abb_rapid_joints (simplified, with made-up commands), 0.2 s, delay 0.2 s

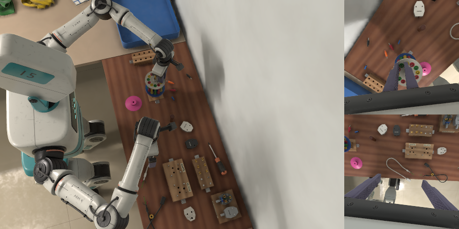R joints 119 45 -92 104 -65 102 -119, 410 -200 311, 0 0 -100, 0 -100 0, 128. L joints 110 29 -111 81 -71 82 11, 531 165 177, -1 0 -100, -59 -81 1, 17. Torso joints 292. Base. Camera 366 -513 1514, 12 34 -93, 98 -19 6
T_ROB_R: MoveAbsJ [119.1,45.2,-92.4,104.1,-65.3,102.4,-118.7], v10, fine, tool0;
T_ROB_R: g_MoveTo 128.0;
T_ROB_L: MoveAbsJ [109.6,28.5,-111.3,80.6,-70.6,82.0,11.0], v10, fine, tool0;
T_ROB_L: g_MoveTo 17.0;
Set_torso [291.8];
Set_base [0.0,0.0,0.0];

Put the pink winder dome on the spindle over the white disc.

T_ROB_R: MoveAbsJ [119.2,45.1,-92.4,104.2,-65.2,102.4,-118.6], v10, fine, tool0;
T_ROB_L: MoveAbsJ [113.4,32.3,-109.4,86.7,-69.9,83.3,11.8], v150, fine, tool0;
T_ROB_L: g_MoveTo 57.1;
Set_base [0.0,0.1,0.0];
